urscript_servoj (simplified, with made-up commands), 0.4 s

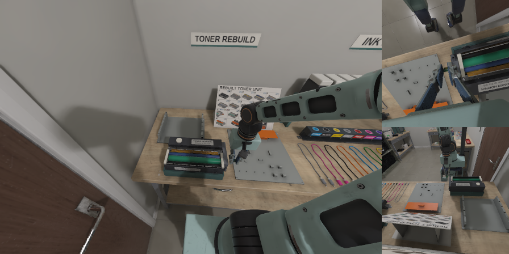R joints 88 21 91 137 -31 47 25, 329 -36 1033, 1 -1 -100, 0 100 -1, 15. Torso joints 421. Base. Camera 1 142 1560, 71 6 -70, 8 -100 0
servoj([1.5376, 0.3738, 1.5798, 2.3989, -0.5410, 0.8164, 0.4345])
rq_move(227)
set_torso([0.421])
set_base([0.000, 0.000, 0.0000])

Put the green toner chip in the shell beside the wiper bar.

servoj([1.6463, 0.3322, 1.9219, 2.4647, -0.4241, 0.8405, 0.5903])
rq_move(235)
set_base([0.000, 0.000, 0.0001])
